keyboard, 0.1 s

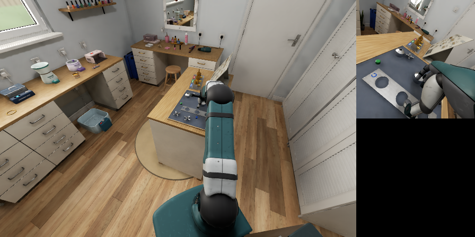R 161 685 809, -18 98 6, 33 1 94, 42, tips 15 8 118, 15 86 119, 6 44 74. Base. Head -21 46. Camera 771, 0 72 69, 100 0 0

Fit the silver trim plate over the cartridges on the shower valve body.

> a2 f2 s1 e1 j1
